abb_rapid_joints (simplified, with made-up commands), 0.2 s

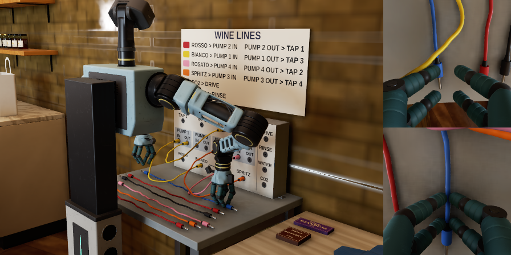R joints 49 61 -92 118 53 -68 66, 330 -223 17, 0 0 -100, 100 -1 0, 1, tips 18 -7 133, 19 10 132, -19 10 132, -19 -9 132. L joints 41 75 -74 123 61 -71 47, 337 287 70, 0 0 -100, -100 7 0, 16, tips 19 16 131, 19 -16 131, -19 -16 131, -19 16 131. Torso joints 833. Base. Camera -872 -1325 663, 67 71 -21, 73 -68 1
T_ROB_R: MoveAbsJ [49.3,61.0,-91.7,117.9,52.8,-67.7,65.6], v10, fine, tool0;
T_ROB_R: g_MoveTo 1.2;
T_ROB_R: Set_thumb [18.5,-7.4,132.5];
T_ROB_R: Set_index [18.6,10.0,132.0];
T_ROB_R: Set_middle [-18.6,10.0,132.2];
T_ROB_R: Set_ring [-18.6,-9.5,131.7];
T_ROB_L: MoveAbsJ [41.0,75.0,-74.2,123.5,61.4,-70.8,47.4], v10, fine, tool0;
T_ROB_L: g_MoveTo 15.7;
T_ROB_L: Set_thumb [19.0,16.1,131.3];
T_ROB_L: Set_index [18.6,-15.9,131.2];
T_ROB_L: Set_middle [-18.6,-15.7,131.0];
T_ROB_L: Set_ring [-18.6,15.6,130.9];
Set_torso [833.4];
Set_base [0.0,0.0,0.0];

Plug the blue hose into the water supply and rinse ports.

T_ROB_R: g_MoveTo 0.0;
T_ROB_R: Set_thumb [18.5,2.1,128.4];
T_ROB_R: Set_index [18.6,-1.6,127.0];
T_ROB_R: Set_middle [-18.6,-1.1,127.9];
T_ROB_R: Set_ring [-18.6,1.3,127.4];
T_ROB_L: MoveAbsJ [40.5,74.7,-74.3,120.5,61.8,-69.2,46.5], v60, fine, tool0;
T_ROB_L: g_MoveTo 23.0;
T_ROB_L: Set_thumb [19.0,20.1,131.3];
T_ROB_L: Set_index [18.6,-19.9,131.2];
T_ROB_L: Set_middle [-18.6,-19.7,131.0];
T_ROB_L: Set_ring [-18.6,19.6,130.9];
